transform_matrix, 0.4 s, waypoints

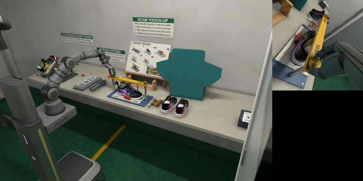R 566 -177 183, 1 1 -100, -21 -98 -1, 22, tips 13 26 104, 19 61 105, 3 61 105. Base. Camera -683 -1275 922, 72 49 -48, 53 -84 -7
matrix: 0.978 -0.209 0.008 0.566 -0.209 -0.978 0.005 -0.177 0.006 -0.007 -1.000 0.183; gripper: 0.022; thumb: 0.013 0.026 0.104; index: 0.019 0.061 0.105; middle: 0.003 0.061 0.105
base: 0.000 0.000 0.000

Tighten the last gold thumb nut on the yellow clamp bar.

matrix: 0.978 -0.210 0.001 0.564 -0.210 -0.978 0.007 -0.177 -0.001 -0.007 -1.000 0.187; gripper: 0.024; thumb: 0.013 0.025 0.104; index: 0.019 0.062 0.105; middle: 0.004 0.062 0.105
base: 0.000 0.000 0.001
